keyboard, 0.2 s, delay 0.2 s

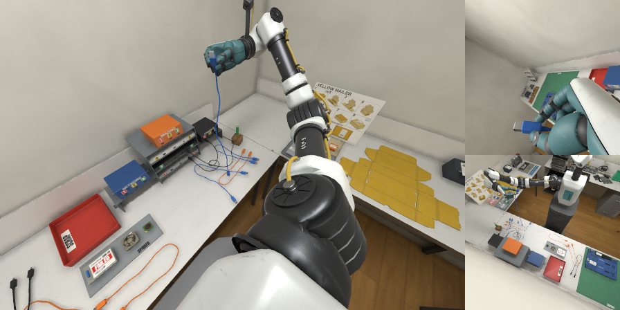R -47 137 447, -14 -2 -99, -98 18 13, 3, tips 15 34 125, 17 59 126, 7 45 62, -10 43 56, -22 42 51. Base. Head -50 48. Camera 748, 0 75 67, 100 0 0

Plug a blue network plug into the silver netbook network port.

> x3
